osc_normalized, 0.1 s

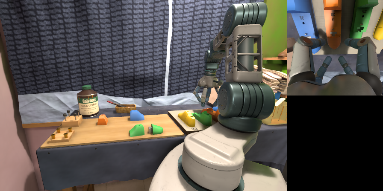R 134 -499 90, 2 -2 -100, 100 -9 3, 60, tips 0 -51 157, 51 0 157, 0 28 151, -28 0 152. Base. Camera 55 339 324, 51 -82 -25, -85 -53 1

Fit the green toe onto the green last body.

[0.028, 0.069, 0.047, 0.005, 0.006, -0.080, 0.02, 0.000, 0.000, 0.000, 0.000, 0.000, 0.000, 0.000, 0.015, 0.003, -0.015, 0.000, 0.003, 0.000, 0.000, 0.000]
